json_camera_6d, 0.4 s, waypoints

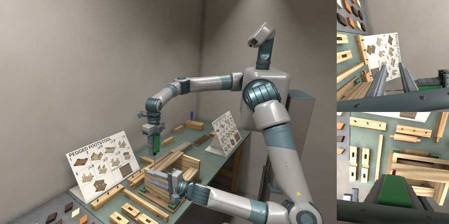R -76 213 1037, -1 95 30, 59 -24 77, 42. L -83 302 900, -81 -8 58, -7 -97 -24, 34. Base. Camera 823, 1 -95 -31
{"right": {"position": [-0.076, 0.213, 1.037], "rotation": [-0.805, -0.186, 0.564, 0.594, -0.236, 0.769], "gripper": 0.042}, "left": {"position": [-0.083, 0.302, 0.900], "rotation": [-0.577, 0.236, -0.782, -0.073, -0.968, -0.238], "gripper": 0.034}, "base": [0.000, 0.000, 0.000]}

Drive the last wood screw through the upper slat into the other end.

{"right": {"position": [-0.077, 0.224, 1.041], "rotation": [-0.801, -0.191, 0.567, 0.598, -0.241, 0.764], "gripper": 0.032}, "left": {"position": [-0.084, 0.302, 0.900], "rotation": [-0.577, 0.236, -0.782, -0.075, -0.968, -0.237], "gripper": 0.034}, "base": [0.000, 0.000, 0.000]}
